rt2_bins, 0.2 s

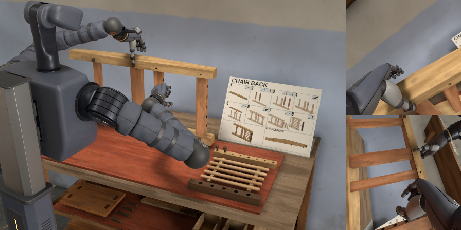R 579 -98 253, 83 -13 -53, 45 72 52, 15, tips 15 26 125, 15 67 125, 7 44 74, -10 40 66, -22 39 60. L 641 103 398, 25 -3 -97, -96 -16 -24, 88, tips 15 4 125, 21 -98 126, 4 -99 125, -13 -99 121, -27 -98 106. Base. Camera -824 -1064 1000, 75 50 -43, 55 -83 -1

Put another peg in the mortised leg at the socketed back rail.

0 132 99 111 134 155 119 216 128 128 128 128 128 128 128 128 128 128 128 128 128 128 128 130 121 119 128 128 128 18 127 130 128 128 127 128 128 128 128 128 128 128 128 128 128 128 128 128
